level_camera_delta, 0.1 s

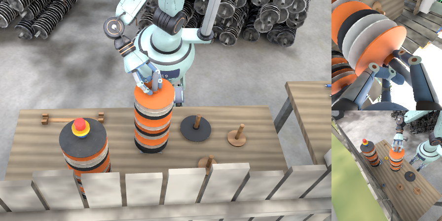R 14 938 793, 57 61 -55, 43 -79 -43, 34, tips 0 28 102, 23 10 150, -19 8 148. Base. Camera 1335, 6 80 59, 100 -7 0

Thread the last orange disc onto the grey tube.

R500500500500500500512t500500499i509505500m493504499 B500500500
